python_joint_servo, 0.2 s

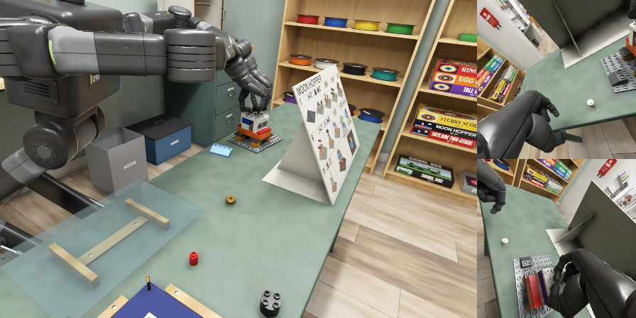R joints 102 2 -95 87 56 -78 83, 541 122 858, 0 0 -100, 99 13 0, 0, tips 18 31 104, 21 48 105, 6 43 73, -10 40 65, -21 39 59. L joints 117 66 -121 96 81 -40 24, 577 369 821, 0 0 -100, -98 21 0, 17, tips 15 -25 124, 15 -69 125, 6 -44 74, -10 -40 66, -21 -39 60. Torso joints 190. Base. Camera 492 -760 1173, 1 87 -49, 100 3 8
right.servo_j([1.781, 0.035, -1.661, 1.521, 0.977, -1.366, 1.455])
right.gripper.move(0.000)
right.move_thumb(0.018, 0.031, 0.104)
right.move_index(0.021, 0.048, 0.105)
right.move_middle(0.006, 0.043, 0.073)
right.move_ring(-0.010, 0.040, 0.065)
right.move_little(-0.021, 0.039, 0.059)
left.servo_j([2.035, 1.145, -2.110, 1.675, 1.408, -0.692, 0.421])
left.gripper.move(0.017)
left.move_thumb(0.015, -0.025, 0.124)
left.move_index(0.015, -0.069, 0.125)
left.move_middle(0.006, -0.044, 0.074)
left.move_ring(-0.010, -0.040, 0.066)
left.move_little(-0.021, -0.039, 0.060)
torso.move(0.190)
base.move(0.000, 0.000, 0.000)

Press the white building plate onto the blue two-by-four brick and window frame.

right.servo_j([1.767, 0.034, -1.669, 1.519, 0.963, -1.359, 1.461])
right.move_thumb(0.018, 0.034, 0.106)
right.move_index(0.019, 0.050, 0.108)
right.move_middle(0.006, 0.043, 0.075)
right.move_ring(-0.010, 0.040, 0.066)
right.move_little(-0.021, 0.038, 0.060)
left.servo_j([2.034, 1.144, -2.110, 1.673, 1.409, -0.691, 0.420])
left.move_middle(0.006, -0.044, 0.075)
left.move_little(-0.021, -0.039, 0.059)
